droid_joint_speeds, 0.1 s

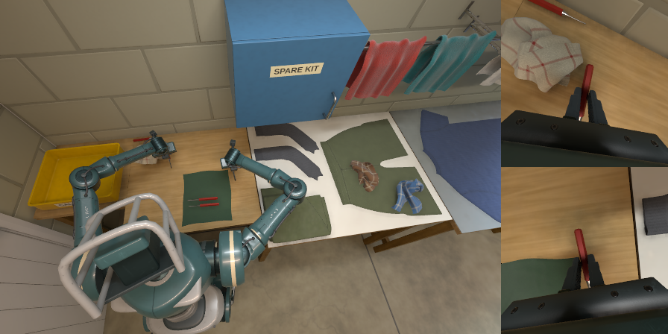R joints 94 52 -100 105 -104 68 -132, 526 -225 59, 35 5 -94, 15 -99 0, 14. L joints 102 17 -116 73 83 -64 75, 628 113 58, 40 11 -91, 27 -96 0, 14. Torso joints 324. Base. Camera -61 -244 1080, 48 -7 -87, -9 -100 2

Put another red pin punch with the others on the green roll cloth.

[0.07, -0.12, -0.11, 0.27, -0.21, 0.22, 1.07, 0.92, 0.11, 0.19, -0.09, 0.43, -0.05, 0.15, -0.09, 0.91, 0.009, 0.000, 0.000, 0.00]
